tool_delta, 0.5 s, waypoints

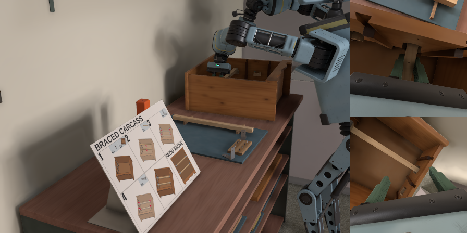R 337 449 2252, -34 94 9, -34 -21 92, 90. L 190 626 2001, -18 90 -41, -92 0 40, 22. Base. Camera 750, -1 36 93, 100 2 0

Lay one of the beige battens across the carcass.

R500500500 L500500500500500500519 B500500500
